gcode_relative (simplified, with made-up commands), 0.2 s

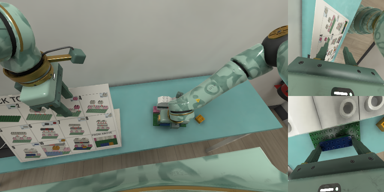R 330 -168 27, 17 -4 -98, -19 -98 1, 94. L 323 171 304, 1 0 -100, -99 -11 -1, 48. Base. Head -9 57. Camera 116 -10 620, 53 -8 -84, -15 -99 0

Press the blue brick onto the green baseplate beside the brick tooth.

T1 G91 G1 X0.0 Y0.0 Z0.0 A0.0 B0.0 C0.0 S84.6
